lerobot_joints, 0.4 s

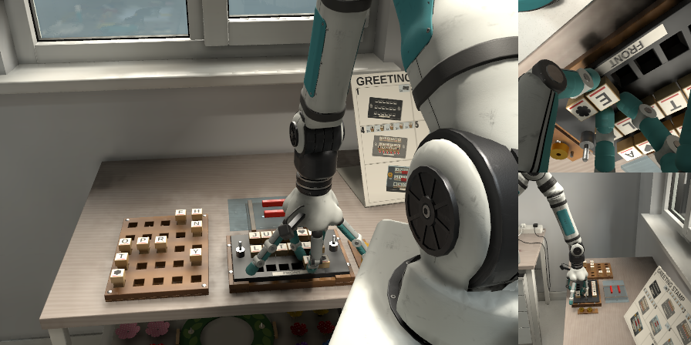R joints 53 38 124 1 18 7, 308 -328 777, 0 0 -100, 48 -87 0, 24, tips 0 -21 147, 109 -36 133, 11 16 147, -11 16 146, -105 -34 135. Torso joints 682. Base. Camera 99 367 1350, 35 -80 -48, -92 -40 -1
{"j1.pos": 53.1, "j2.pos": 38.4, "j3.pos": 123.8, "j4.pos": 0.5, "j5.pos": 17.8, "j6.pos": 7.4, "grip.pos": 15, "thumb_x.pos": 0.0, "thumb_y.pos": -20.6, "thumb_z.pos": 146.7, "index_x.pos": 109.1, "index_y.pos": -35.6, "index_z.pos": 132.6, "middle_x.pos": 10.9, "middle_y.pos": 15.7, "middle_z.pos": 147.2, "ring_x.pos": -11.5, "ring_y.pos": 16.2, "ring_z.pos": 145.8, "little_x.pos": -105.1, "little_y.pos": -34.3, "little_z.pos": 135.3, "t1.pos": 682.2, "forward.pos": 0.0, "left.pos": 0.0, "turn_left.pos": 0.0}

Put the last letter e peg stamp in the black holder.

{"j1.pos": 53.1, "j2.pos": 37.1, "j3.pos": 124.2, "j4.pos": 0.6, "j5.pos": 18.8, "j6.pos": 7.4, "grip.pos": 18, "thumb_x.pos": 0.0, "thumb_y.pos": -22.2, "thumb_z.pos": 146.5, "index_x.pos": 109.7, "index_y.pos": -35.5, "index_z.pos": 132.3, "middle_x.pos": 13.8, "middle_y.pos": 17.7, "middle_z.pos": 147.3, "ring_x.pos": -13.2, "ring_y.pos": 18.0, "ring_z.pos": 145.9, "little_x.pos": -105.7, "little_y.pos": -34.3, "little_z.pos": 134.6, "t1.pos": 682.2, "forward.pos": 0.1, "left.pos": 0.0, "turn_left.pos": 0.0}
